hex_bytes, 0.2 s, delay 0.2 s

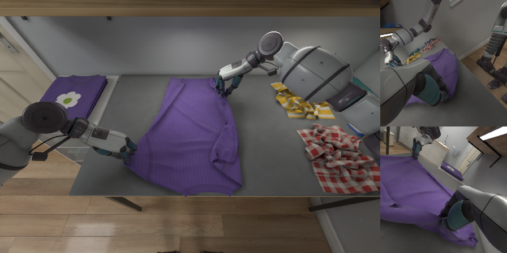R 157 481 538, -10 100 0, -99 -10 7, 0, tips 22 47 154, 30 62 155, 10 60 155. L -233 511 227, 12 99 -1, -99 12 1, 0, tips 18 -48 152, 30 -61 154, 3 -60 154. Base. Head 0 54. Camera 1366, 0 81 58, 100 0 0

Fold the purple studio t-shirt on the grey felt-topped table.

7FF895860800800800FFF8008008008008008008008008008007EE7DF800800800FFF80080080080080080080880F7FE800800800800800
